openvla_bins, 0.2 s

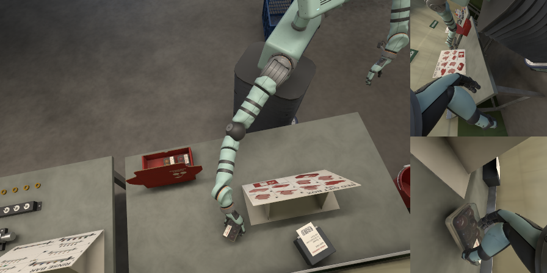R 123 413 1173, -21 80 56, 86 43 -29, 57, tips 13 6 105, 18 76 106, 3 76 105. L 865 -293 1339, 28 65 71, 82 -55 18, 66, tips 12 0 105, 18 -78 106, 3 -79 105. Base. Camera 2096, -9 -43 -90

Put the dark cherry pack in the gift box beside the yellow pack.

122 95 102 131 123 116 133 128 128 128 128 128 128 128 128 128 128 128 128 128 128 128 211 128 128 128 128 128 128 128 128 128 128 128 128
